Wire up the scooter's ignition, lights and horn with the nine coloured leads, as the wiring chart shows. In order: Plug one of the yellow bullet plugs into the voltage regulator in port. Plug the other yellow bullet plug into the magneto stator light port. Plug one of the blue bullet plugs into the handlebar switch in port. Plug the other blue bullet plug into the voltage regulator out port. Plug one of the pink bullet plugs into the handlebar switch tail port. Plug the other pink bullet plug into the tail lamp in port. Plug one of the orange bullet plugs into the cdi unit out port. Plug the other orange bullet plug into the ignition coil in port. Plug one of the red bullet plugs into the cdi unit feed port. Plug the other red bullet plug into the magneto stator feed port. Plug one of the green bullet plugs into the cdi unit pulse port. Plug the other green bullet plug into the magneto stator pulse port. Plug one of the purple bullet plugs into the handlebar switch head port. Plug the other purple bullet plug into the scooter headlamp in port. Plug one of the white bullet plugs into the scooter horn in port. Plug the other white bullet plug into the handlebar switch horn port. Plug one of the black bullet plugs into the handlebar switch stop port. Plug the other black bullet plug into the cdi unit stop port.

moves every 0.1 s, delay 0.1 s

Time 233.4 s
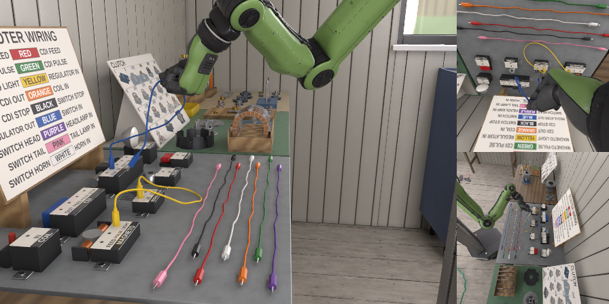C517 R468527464417516554503597476000t516541626i517551626m506545563r490543556e546521492

R516504516514489498500
R516503516514488498500
R515503516514488498500
R515503516514488498500
R515503516514488498500
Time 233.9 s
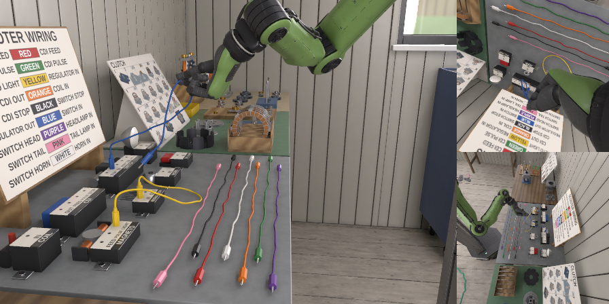C517 R476528472407507537509600504000t516541626i517551626m506545563r490543556e553514510

R515504516513488497500
R513507517513489497500
R511510519513489496500
R510511520513490496500
R508511518511491495500
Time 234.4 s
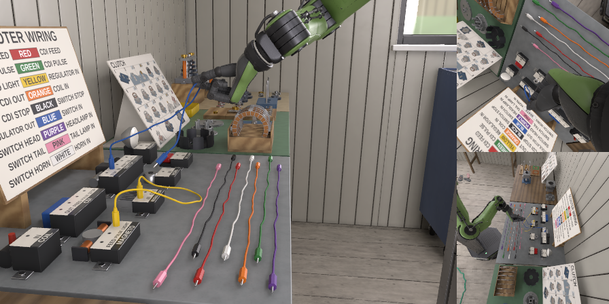C517 R483531481402504517509595530000t516541626i517551626m506545563r490543556e554493526

R506510514509494496500
R505508510506496496500
R503505505503498498500
R502502502501500499500
hold
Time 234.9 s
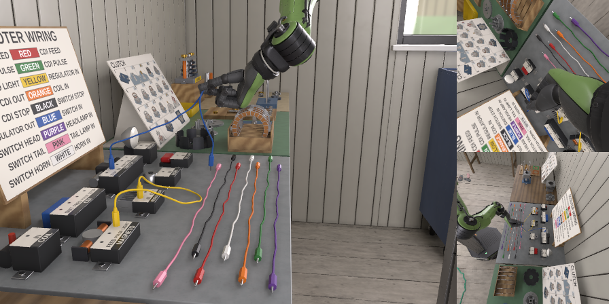C517 R485535487401508507510589545000t516541626i517551626m506545563r490543556e546474529

hold
hold
hold
hold
hold
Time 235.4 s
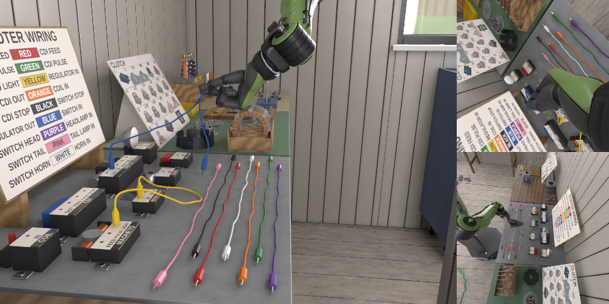C517 R486536488401508508511589545000t516541626i517551626m506545563r490543556e547476529

hold
hold
hold
hold
hold
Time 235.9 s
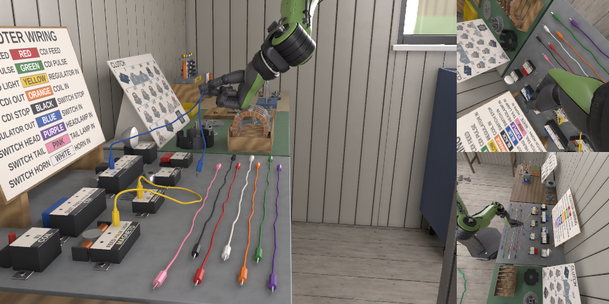C517 R486536488401508508511589545000t516541626i517551626m506545563r490543556e547476529

hold
hold
hold
hold
hold
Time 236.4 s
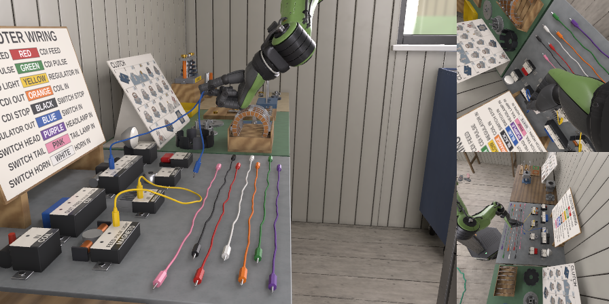C517 R486536488401508508511589545000t516541626i517551626m506545563r490543556e547476529

hold
hold
hold
hold
hold
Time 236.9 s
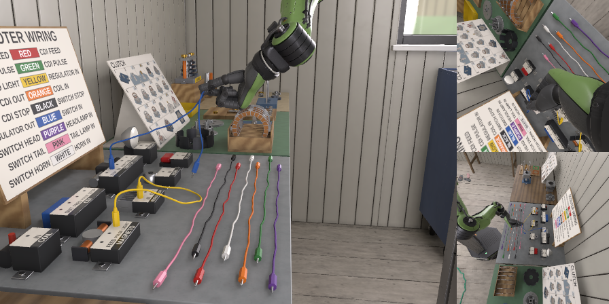C517 R486536488401508508511589545000t516541626i517551626m506545563r490543556e547476529

hold
hold
hold
hold
hold
